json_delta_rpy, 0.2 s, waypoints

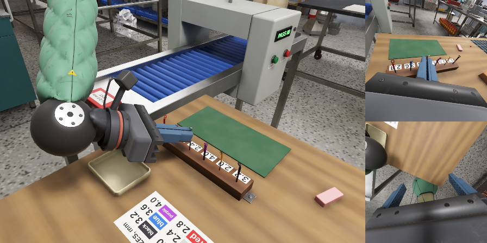R 620 -168 214, 0 0 -100, 0 -100 0, 110. L 886 73 67, 83 45 -34, 47 -88 0, 2. Camera 899 -299 365, -4 81 -58, 100 8 4

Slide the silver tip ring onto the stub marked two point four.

{"right": {"position": {"x": 0.0, "y": 0.1, "z": 0.1}, "rotation": {"roll": 0.0, "pitch": 0.0, "yaw": 0.1}}, "left": {"position": {"x": 0.1, "y": 0.0, "z": -2.5}, "grip": 0.00}}
